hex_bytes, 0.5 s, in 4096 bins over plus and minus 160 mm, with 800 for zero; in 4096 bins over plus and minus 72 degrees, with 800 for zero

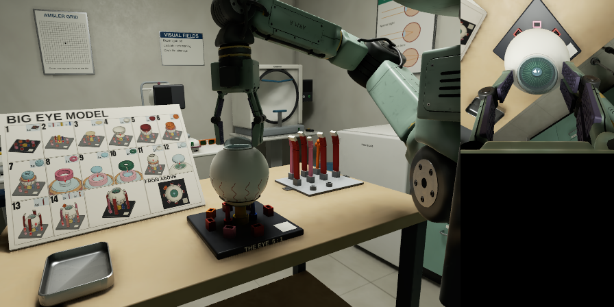R 12 83 581, 0 100 0, 94 0 -35, 68. Base. Camera 282, -1 20 98, 100 4 0

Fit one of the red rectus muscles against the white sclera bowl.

90B87E6517FF7CB83E6E7800800800
